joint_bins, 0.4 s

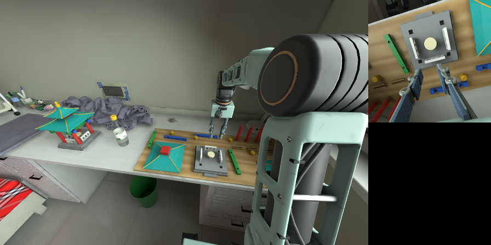R joints -7 19 -1 94 0 68 6, 507 54 158, -2 -1 -100, -1 100 -1, 35. Torso joints 218. Base. Camera 6 148 589, 79 12 -59, 15 -99 0

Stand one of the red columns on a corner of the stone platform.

153 154 121 73 134 155 96 65 128 128 128 128
